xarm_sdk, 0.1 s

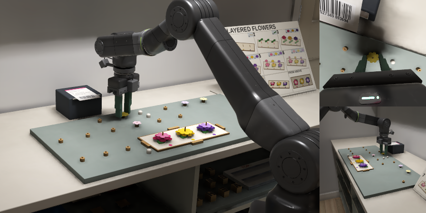R 624 -415 38, 0 0 -100, -28 -96 0, 35. Base. Camera 119 992 597, 25 -91 -34, -96 -28 5
arm.set_servo_cartesian([623.9, -414.7, 37.7, -179.9, 0.2, -16.1])
arm.set_gripper_position(272)
base.move(0.0, 0.0, 0.0)

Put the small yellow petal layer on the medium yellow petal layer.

arm.set_servo_cartesian([623.4, -413.8, 46.6, -180.0, 0.1, -16.1])
arm.set_gripper_position(255)
base.move(0.2, 0.1, 0.0)
